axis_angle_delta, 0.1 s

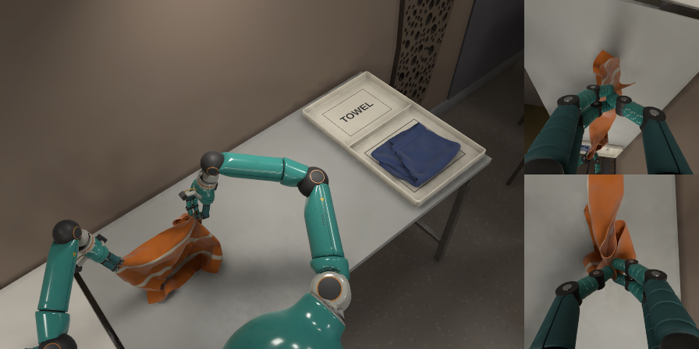R 567 -84 1051, 14 35 -93, 99 0 14, 0, tips 0 -6 143, 12 8 146, -12 8 146. L 572 196 1043, 0 -30 -95, 98 17 -6, 0, tips 0 1 141, 12 -5 145, -12 -1 143. Base. Camera -372 207 2367, 55 -32 -77, -58 -81 -7

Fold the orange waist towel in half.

right position: 0.0 -0.6 0.0; thumb: 0.0 0.2 -0.1; index: 0.0 -0.3 -0.1; middle: 0.0 -0.2 -0.1
left position: 0.0 0.0 0.0; thumb: 0.0 -1.5 -1.0; index: 0.0 1.6 -0.9; middle: 0.0 1.2 -0.6
base: 0.0 0.0 0.0
